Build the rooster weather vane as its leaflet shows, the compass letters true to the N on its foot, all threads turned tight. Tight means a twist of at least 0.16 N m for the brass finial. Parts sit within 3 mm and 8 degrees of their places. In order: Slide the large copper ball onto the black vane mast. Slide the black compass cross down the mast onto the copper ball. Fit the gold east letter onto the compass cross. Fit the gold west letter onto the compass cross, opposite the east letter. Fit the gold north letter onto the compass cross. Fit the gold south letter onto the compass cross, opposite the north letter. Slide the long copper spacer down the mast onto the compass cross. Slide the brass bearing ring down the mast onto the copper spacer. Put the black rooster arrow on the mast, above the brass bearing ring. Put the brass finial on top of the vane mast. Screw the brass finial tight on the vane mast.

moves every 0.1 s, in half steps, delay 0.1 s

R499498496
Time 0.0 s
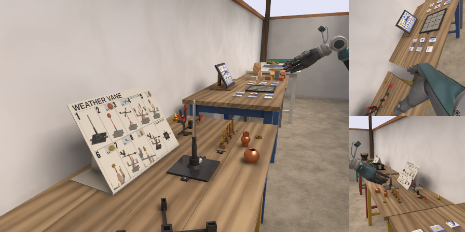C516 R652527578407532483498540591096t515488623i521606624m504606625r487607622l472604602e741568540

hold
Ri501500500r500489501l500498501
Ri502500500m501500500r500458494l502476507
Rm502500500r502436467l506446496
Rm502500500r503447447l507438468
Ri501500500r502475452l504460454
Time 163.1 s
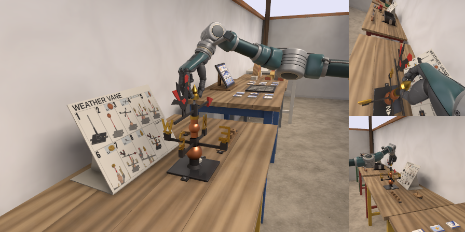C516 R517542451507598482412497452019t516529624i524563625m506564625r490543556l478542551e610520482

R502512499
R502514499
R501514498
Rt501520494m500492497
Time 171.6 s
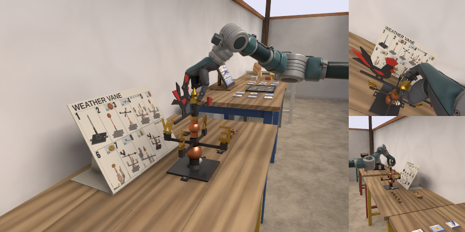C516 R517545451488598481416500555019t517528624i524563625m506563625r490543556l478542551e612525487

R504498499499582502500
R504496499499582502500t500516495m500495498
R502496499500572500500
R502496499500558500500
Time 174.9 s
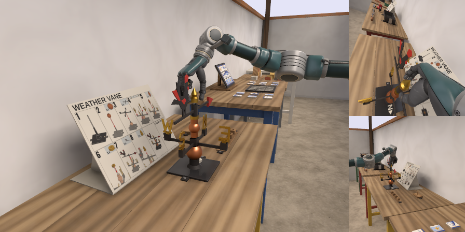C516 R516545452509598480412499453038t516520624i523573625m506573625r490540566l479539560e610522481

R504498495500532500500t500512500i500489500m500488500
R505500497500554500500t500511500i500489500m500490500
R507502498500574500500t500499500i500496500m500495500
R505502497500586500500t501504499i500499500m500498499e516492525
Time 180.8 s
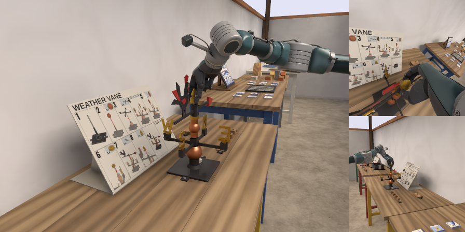C516 R517546450479598495482501598020t515529624i524565625m506565625r490541557l479541552e605514466

Rt502513497i498493498m500494498
Rt502515496i498492498m500493498r500502499
hold
Ri499491497
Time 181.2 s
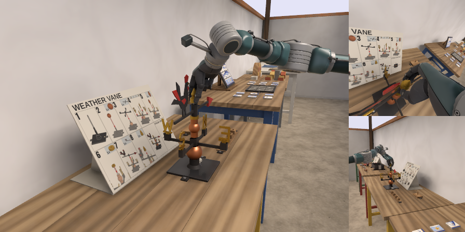C516 R517546450480598495482501598020t515530624i524565625m506564625r490543556l478542551e605514465

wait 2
R502494499500498500500t501508498i499496499m500497499
R502494499500492500500t500501500i499500500m500501500
R502496499502464501500t500499500i500501500
R502498501501432498500t500499500i500502500m500502500
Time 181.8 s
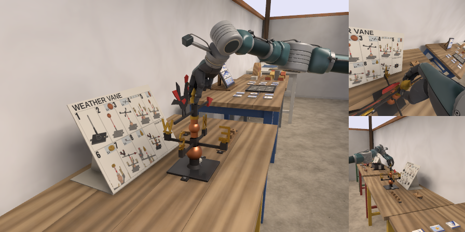C516 R517546450480598494477501597022t515529624i523566625m506565625r490543556l478542551e605513466

R501502502501408498500t500498500i500502500m500502500
R499502502501396498500t500498500i500503500m500503500e539520590
R498502501501392498500t500493500i500506500m500506500r500499504l500499503
R499502498499394498500i500505500
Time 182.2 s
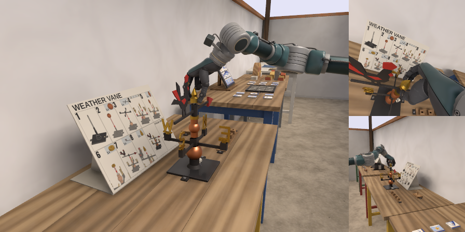C516 R517545451488598483420501560027t516526624i524569625m506568625r490543556l478542551e612517484

R499502498499400498500i500503500r500498507l501498506e512518524
R497500497500404500500l500499504
R497496497498410499500r500500503l500500503
R497498497498416499500r500500502l500500502
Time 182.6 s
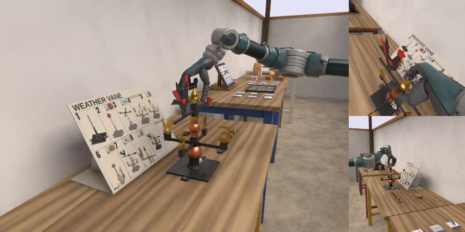C516 R517545451503598479400501491037t515521624i524573625m506573625r490541563l478540557e615521490

R499498496500430500500r500500502
R503498497502462501500
R505498497501488502500l501500501
Rr500499501
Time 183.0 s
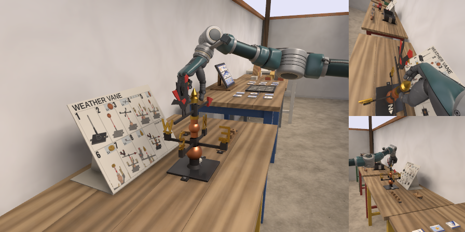C516 R516545451510598481412500453037t515520624i524573625m506573625r490541565l478540558e610520481

R502500499500500500500
R501500496l500499501
hold
hold
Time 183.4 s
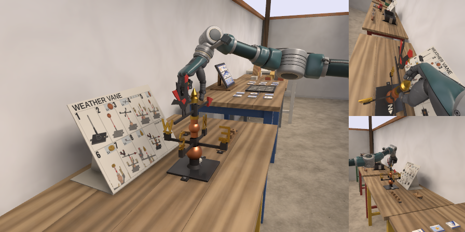C516 R516545451510598481412499452037t515520624i524573625m506573625r490540566l479539559e610520481

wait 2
R502498499500504500500t500502500i500498500m500498500
R503498497500512500500t500507500i500493500m500492500
R505500497500532500500t500512500i500488500m500488500e518502532
R505502497499554502500t499512500i500489500m500489500
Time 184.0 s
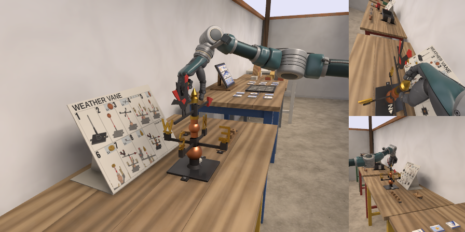C516 R516545452509598480410500456033t516522624i524571625m506570626r490540566l479539560e610521483

R507500498499572502500t500503499i500498499m500498499
R507502498498584499500t501508497i499497498m500497497r500501498l500501498
R505502495498590499500t503514495i498494497m500493495r500500497l501500497
R505500495499592502500i498493498l501501497
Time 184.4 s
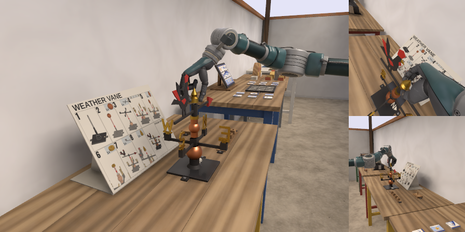C516 R517545451499597478400500504022t515529624i524566625m506566626r490540566l478539559e615520491

R504498495499592502500t502514496i498491498m500491497r500500497l501501497
R504496495499592502500r500500497e473472447
R504496495500592500500t501512497i499492498m500493498l500500498
R504496495500592500500t501514496r500500497l500500498
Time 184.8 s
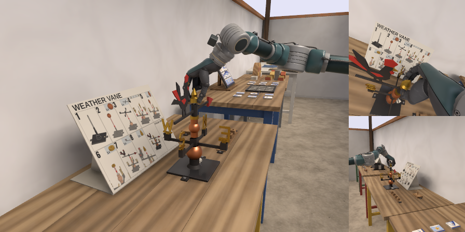C516 R517546451486597483425501566020t516530624i524565625m506564625r490540562l479540555e612515485

R504496495499582502500t501510497i499494498m500495498l500500498
R504494495499568502500t502512497m500494498r500501497l500501498
R503494497500540500500t502510497m500495498l500501498
R503494497502514501500r500501498
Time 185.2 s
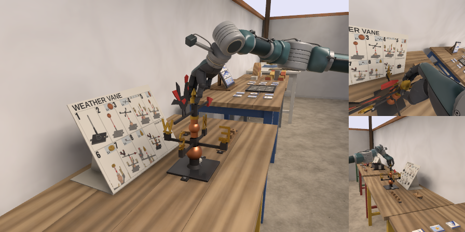C516 R517546450480598493476502597020t515529624i524564625m506564625r490540559l479540553e606512468

Rt503512497m500494498l500501498
Rt503514496i499493498m500493497r499501499
Rt502512497i499494499m500494498
Rt501505499i500498499m500498499r500501500l500500501
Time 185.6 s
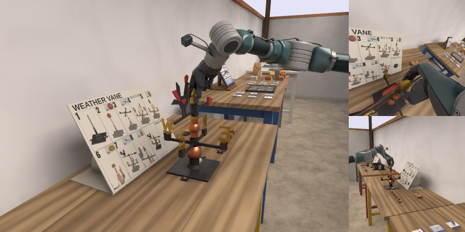C516 R517546450480598495482501598020t515529624i524564625m506564625r490541557l478542551e605512465

R502496499500494500500t500499500i500501500m500501500r501499501
R502498499500466500500t500499500m500502500e512498541
R502500501501436498500t500498500i500502500m500502500
R501502502501410498500t500497500i500502500m500502500
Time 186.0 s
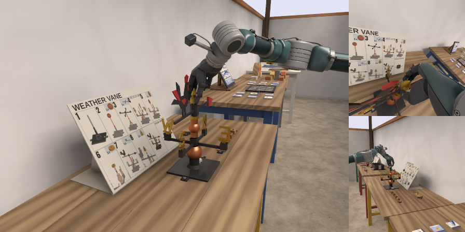C516 R517545450480598492466501594024t515527624i524566625m506566626r491541557l478542552e606512469

R499504502499396498500t500495500i500505500m500505500l500499501
R499502502499392498500t500494500i500506500m500506500r500499502l500500502e537526577
R498502499501394498500t500496500r499500506l501498505
R499500498500400500500l500499503
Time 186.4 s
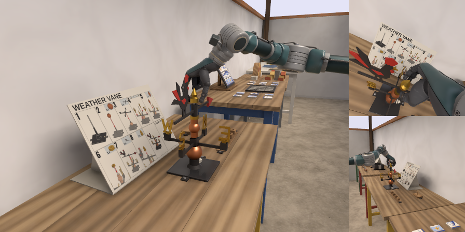C516 R517545451492598480411501545034t515522624i524571625m506572625r491540559l478541553e614516488

R497500497500406500500r500500504l500500503
R496498499500412500500r500500502l500500502
R499498498498416499500r500500502
R501498498500426500500r500500502
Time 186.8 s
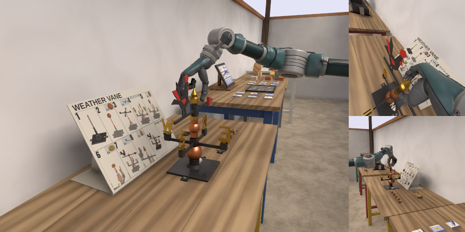C516 R516545452505598479402500478037t515521624i524573625m506573625r490540564l478540557e614521489

R501500496499456502500r500500502l500500501
R504498495499484502500
hold
Rl501499501
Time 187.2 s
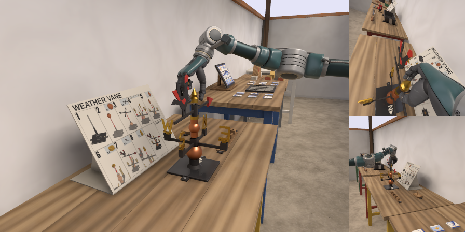C516 R516545451510597480412499452037t515521624i524573625m506573625r490540566l478540558e610520482

hold
Rm500499500
R501500496502504501500t500506500i500494500m500493500
R501500496502508501500t500511500i500488500m500488500
R503502497500522500500t500511500i500488500m500488500
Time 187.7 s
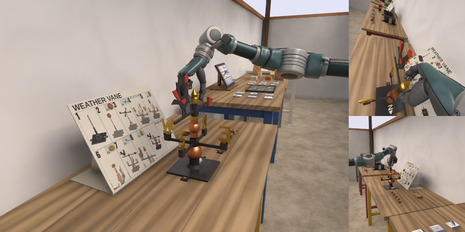C516 R516545451509598480411499454035t515522624i524572625m506571626r490540566l479539559e610520482

R504502499500546500500t500509500i499495500m500494500e517502536
R506502500500566500500t501503499m500497498
R507504498500580500500t503509497i499496498m500494497r500500498l500500499
R505504497500588500500t503515495i499491497m499490495r500500497l500500497
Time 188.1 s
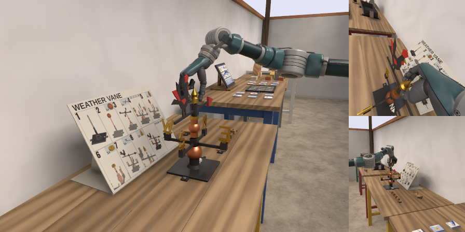C516 R516545451504598478402500482022t514528625i524565626m506565627r490540566l479539559e614520489

R505502495499590502500t503516495e499472496
R505500495499592502500t502516495i498491497m499490496r500500497
R504498495499592502500m500491497r500500497l501501498
R504498495499592502500i498490497l501501498
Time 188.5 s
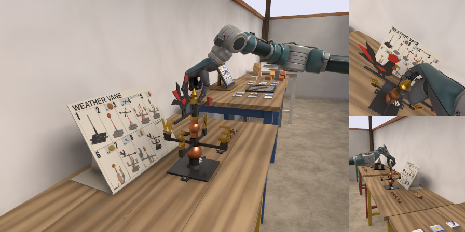C516 R517546451490598480412501547019t515529624i525564625m506563625r490540563l479539557e615515489

R504498493499592502500r500500497l501501498
R502496492499586502500i498491498r500500497l500500498e465482409
R502496492500576500500e472484407
R504494495500554500500t504517496r500501497l500500498
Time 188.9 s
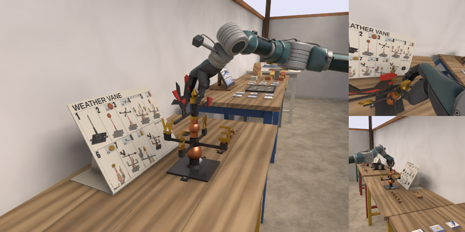C516 R517546451481598490459501591019t513528624i524563625m506563625r491540560l479540554e608512474

R503496497500524500500
R503496497500506500500
Rr499501499l500501499
hold
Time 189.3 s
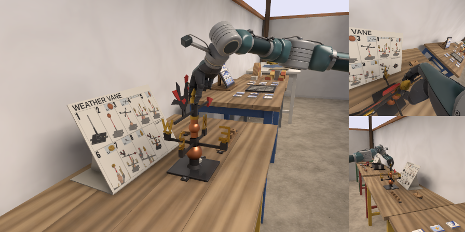C516 R517546450480598496483501598020t514529624i524564626m506563626r491541557l479540552e605511465

hold
Rr500502499l500501499
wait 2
R501496496500498500500t502508498i499495498m500496498r499500500
R501494496500492500500t500499500i500499500m500499500r500499500l500499501
R501496498500464500500i500501500m500501500
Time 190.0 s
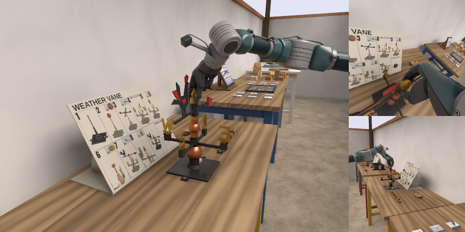C516 R517546450480598495482501598020t514529624i524564626m506563626r490543556l478542551e605511465

R500498500500432500500t500498500i500502500m500501500
R501502502501408498500t500498500i500502500m500502500
R499504502501396498500t500498500i500503500e539520592
R499504502501392498500t501493500i500508500m500508499r500500503l501499502
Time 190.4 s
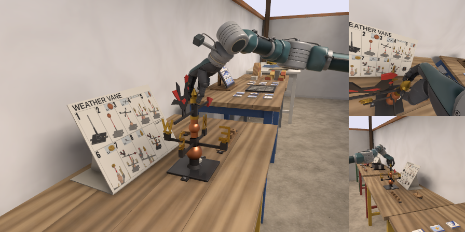C516 R517545451484598487441501581025t514526624i524566626m506566626r490542556l478541551e610513479

R500500500501394498500t501495500i500507499r500499503l501497503
R498500499501402498500i500504499m501505499r500498507l501499505
R496500499498408499500r500499505
R498500499498412499500l501500503
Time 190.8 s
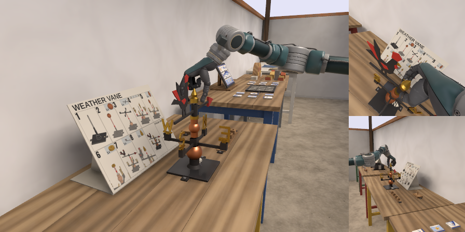C516 R517545451497598479401501517037t514521624i524573625m506573625r490541560l479539554e615518491

R499500498500416500500r500500503l500500502
R499498496500428500500l500500502
R501500496500458500500r500500502l500500502
hold
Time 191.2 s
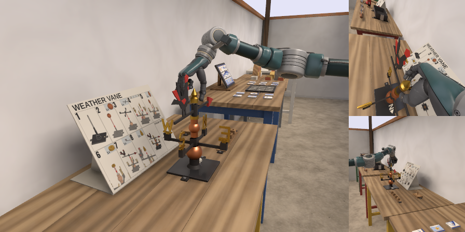C516 R516545451509597480409500458037t515521624i524573625m507573625r490540565l479539558e611520483

Rr500500501
hold
hold
R503498497
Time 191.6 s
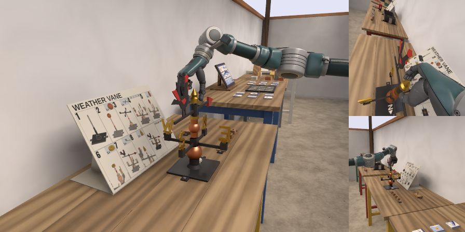C516 R516545452510597480412499453037t515521624i524573625m507573625r490540566l479539559e610520482

R503498497
hold
hold
R505498497502502501500t500501500m500499500
R505498495499510502500t500507500i500494500m500494500
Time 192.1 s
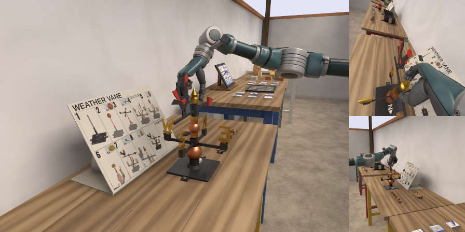C516 R516545452510598480412499453037t515521624i524573625m507573625r490540566l479539559e610520482

R505500497499532502500t500512500i500489500m500488500e518502534
R505502497500554500500t500512500i500489500m500488500
R507500498500572500500t501502500i499500500m500499500
R505500495499582502500t502506498i499499499m499498498r500500499l500500499
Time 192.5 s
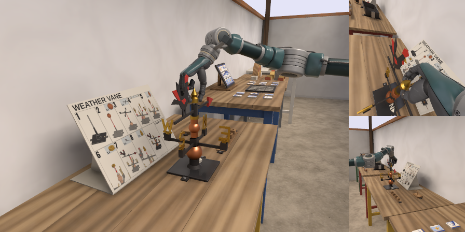C516 R517545451504598479402500480021t514529625i524565626m507565626r490540566l479539559e614520488

R505500495499588502500t503513496i498495498m499495497r500500497l501500497
R505498495498592501500t502515495i499492498m499493497
R504498493498594501500t502516495i499490497m500492497r500500497e481470464
R504496493499592502500m500492497r500500497l501500498e472468444
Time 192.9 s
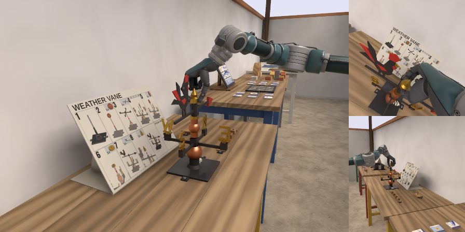C516 R517546451490598480410500545020t514530624i524566625m506565625r490540563l479539557e615516491

R502496494499592502500i499491498l500500498e466476428
R502494492499592502500r500500497l500500498
R502494492499582502500r500500497l500500498
R502492494499568502500
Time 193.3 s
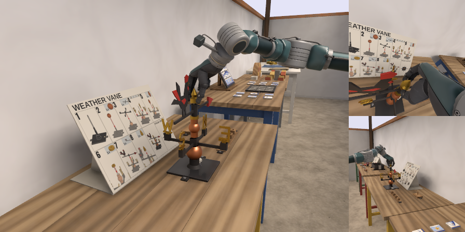C516 R517546450480598490458501591020t513530624i524565625m506565625r490540560l479539554e609511477

R504492495500542500500t505516495r500501497l500501498
hold
R503494497498504499500
hold
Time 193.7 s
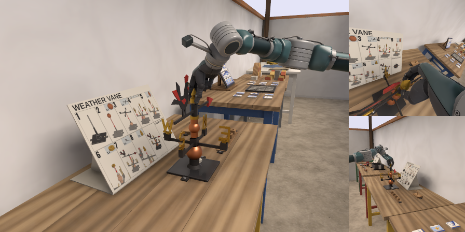C516 R517546450479598496482500598020t513530624i524565625m506565625r491541557l479540552e605511466

Rr499501499l500501499
Rt504513497i499493498m500494498
R503494497500498500500t501505499i499497499m500498499r500501500
R503494497500494500500t500499500i500501500m500501500r501499501l500499501
R501496498500466500500t500499500i500501500m500501500
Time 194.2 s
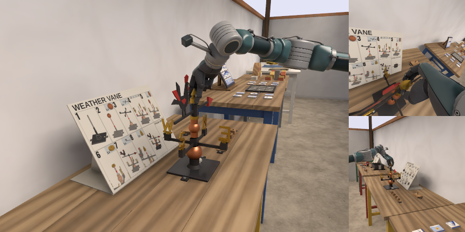C516 R517546450479598495482501598021t513529624i524566625m506565625r490542556l478541551e605511465

R502498501501434498500t500498500i500502500m500502500e525502575
R501504504501410498500t500497500i500502500m500501500
R499504504501398498500t500494500i500505500m500505500
R499504502501394498500t501493500i500505500m500506500r499499502l501499504e537526577
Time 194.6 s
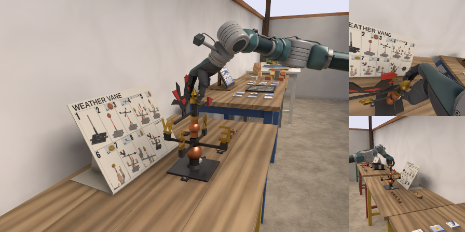C516 R517545450483598487442501582026t513527624i524568626m506568625r491540558l478540552e610511479

R500502500501394498500t501495500r499501505l501499503
R499500498500400500500t501498500m500502500r499500505e518522532
R499502498500406500500t501499500r500499503l500500502
R499500498500412500500r500499503
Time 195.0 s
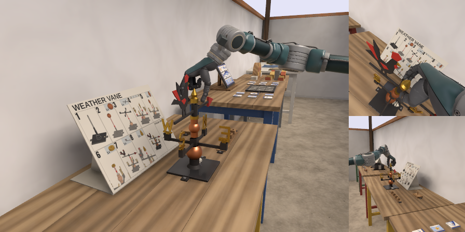C516 R517545451496598479402500518037t514521624i524573626m506573625r490541562l479539555e616516492

R497500497501416498500r500500502l500500502
R499498498501426498500r500500502
R501500496500456500500r500500502l500500502
R502500499499484502500r500500502
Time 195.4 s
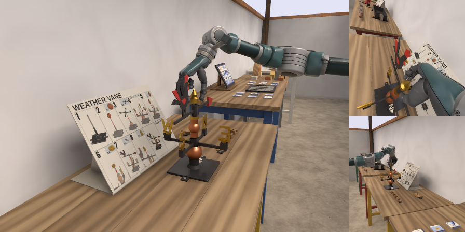C516 R516545451509598480409500459037t515521624i524573626m506573625r490540564l478539557e611519484

hold
Rl501500501
hold
Ri500499500m500499500
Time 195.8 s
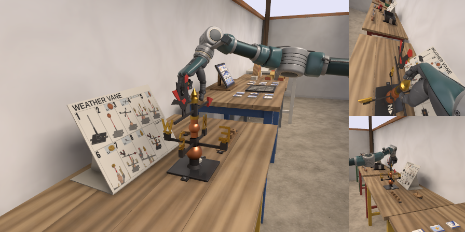C516 R516545452509598480412499452037t515521624i524573626m506573625r490540566l478539559e611519483

R504498495502504501500t500506500i500493500m500494500
R504498495501508498500t500511500i500488500m500488500
R505500497501522498500t500511500i500488500m500488500
R505502497500546500500t500509500i500494500m500494500
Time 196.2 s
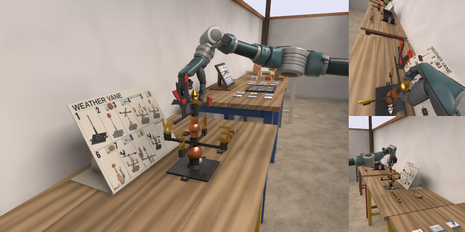C516 R517545451509598480411499455027t515525624i524567626m506568626r490540566l479539559e611519483

R507502498499566502500t501502499i499498499m500498498e525494544
R507502498499580502500t503509497i498495498m500495497r500501498l500501499
R507502498500588500500t503514496i498492497m500491496r500500497l500500497
R505502497500590500500t503515496i498490497m499489496
